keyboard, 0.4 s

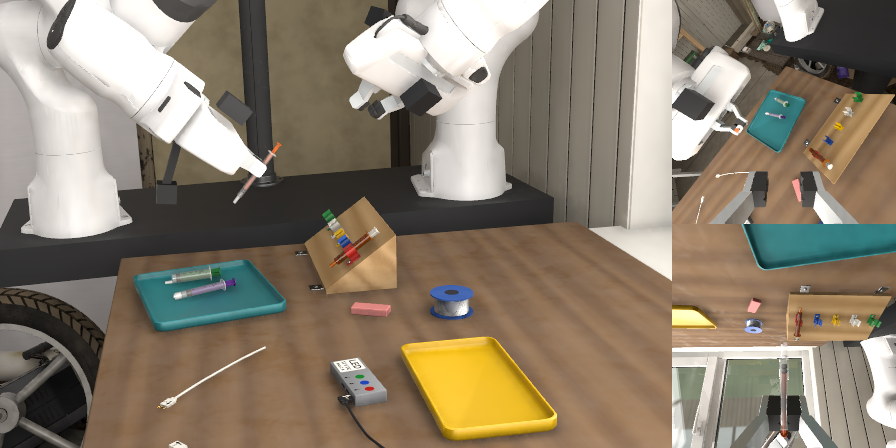R -110 232 1103, 73 66 18, -22 -2 98, 5. L 38 169 1145, -74 63 24, 58 40 71, 26. Camera 1162, -1 27 96, 100 3 0

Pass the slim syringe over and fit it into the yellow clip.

R> d17 r26 w3 k5 e3 l16 x5 L> f10 s16 i8 q7 j12
